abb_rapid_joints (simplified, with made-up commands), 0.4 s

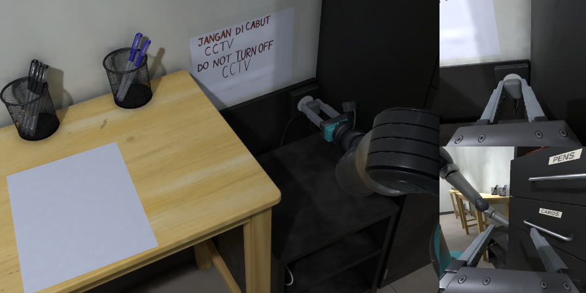R joints 23 36 -12 81 -56 88 -79, 403 -120 306, -2 100 -7, 100 1 -4, 80. L joints 31 14 -28 34 -77 -51 -57, 575 399 107, 70 70 -11, 71 -71 1, 35. Torso joints 11. Camera -511 228 994, 67 28 -69, 33 -94 -6
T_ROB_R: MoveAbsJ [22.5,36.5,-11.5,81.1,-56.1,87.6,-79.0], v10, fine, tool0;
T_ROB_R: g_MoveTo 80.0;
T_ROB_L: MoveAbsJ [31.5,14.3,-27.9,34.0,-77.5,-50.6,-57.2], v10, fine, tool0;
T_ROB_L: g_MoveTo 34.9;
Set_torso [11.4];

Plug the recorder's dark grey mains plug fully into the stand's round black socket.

T_ROB_L: MoveAbsJ [31.3,14.9,-28.1,34.6,-77.7,-50.1,-56.5], v10, fine, tool0;
T_ROB_L: g_MoveTo 25.5;
